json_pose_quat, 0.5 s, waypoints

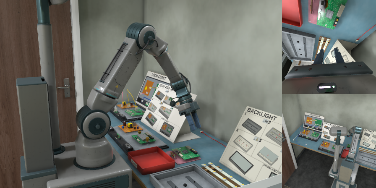R 559 21 992, 18 -44 -88, 92 40 -1, 35. Base. Camera -164 -950 1431, 40 89 -23, 91 -41 0
{"arm": {"position": [0.559, 0.021, 0.992], "rotation": [0.203, 0.530, 0.812, -0.139], "gripper": 0.035}, "base": [0.000, 0.000, 0.000]}

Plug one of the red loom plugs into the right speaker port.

{"arm": {"position": [0.747, -0.001, 0.898], "rotation": [0.306, 0.510, 0.778, -0.204]}}
